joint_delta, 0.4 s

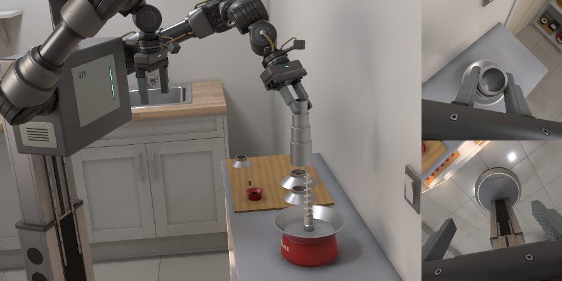R joints 131 2 -83 119 -74 39 -144, 317 4 431, 0 0 -100, 0 -100 0, 110. L joints 112 10 -102 72 -55 2 -54, 723 19 404, 54 -33 -77, -52 -86 0, 34. Torso joints 874. Base. Camera 1035 -1312 791, -37 87 -32, 93 37 -7

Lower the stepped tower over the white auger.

R500500501501500500502500 L482439488399520522469489 B500500500
